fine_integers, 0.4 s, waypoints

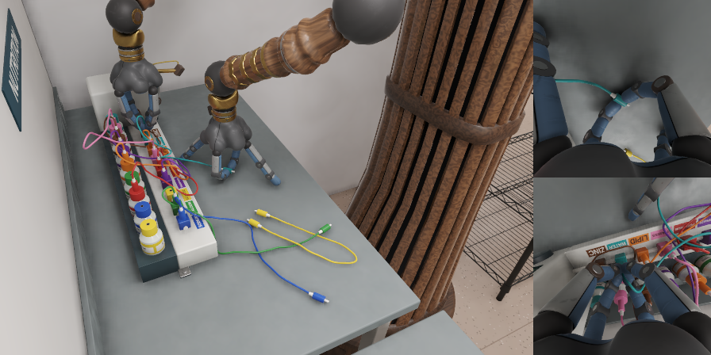R 658 -359 978, 4 5 -100, 91 42 5, 0, tips 0 -10 179, 11 -1 179, 0 9 180, -9 1 179. L 496 -187 859, 0 0 -100, -78 -63 0, 7, tips 0 13 160, 142 0 161, 2 -14 160, -139 0 163. Base. Camera 861 628 1562, -40 -67 -63, -86 51 1
65845,-35906,97814,16945,26402,995,0,0,-1015,17906,1065,-110,17949,27,926,17953,-874,89,17901,49603,-18652,85915,-28312,13587,63,712,0,1261,16046,14177,12,16130,157,-1410,16041,-13926,21,16339,0,0,0

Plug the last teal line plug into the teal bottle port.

65757,-35886,97435,16963,26411,992,0,0,1138,16502,-2012,10,15780,11,-2171,15665,2073,14,15683,49594,-18752,85947,-28297,13660,-50,0,0,-339,14746,13142,11,16937,-43,1190,13841,-12965,22,16984,0,0,-6
